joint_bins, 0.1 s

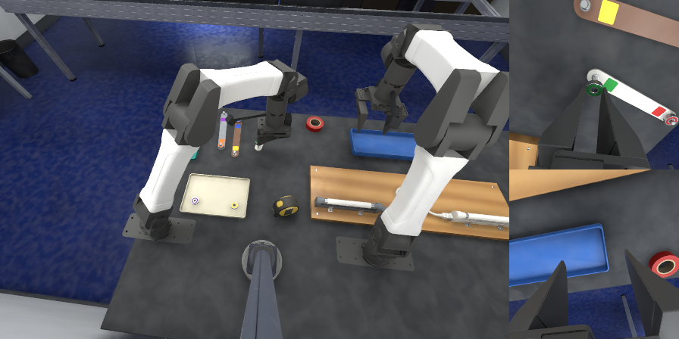R joints 0 26 74 82 89 -1, 396 -296 118, -2 2 -100, -2 100 2, 75. L joints 43 40 68 73 90 -40, 376 47 45, -1 1 -100, 99 12 -1, 21. Camera -92 8 630, 52 6 -85, 11 -99 0

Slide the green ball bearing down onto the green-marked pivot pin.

128 128 128 128 128 128 255 128 127 129 126 127 128 37
